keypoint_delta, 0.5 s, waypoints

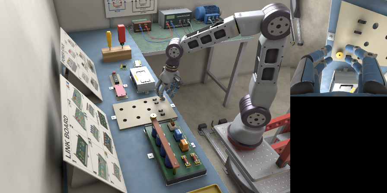R 104 670 866, -11 99 -1, -85 -10 -52, 34, tips 18 -25 146, 18 25 146, -18 25 146, -18 -25 146. Base. Camera 715, 0 62 79, 100 0 0

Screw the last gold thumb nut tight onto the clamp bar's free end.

R476527507539496491531506486t500500500i500500500m500500501r500500500 B500500500
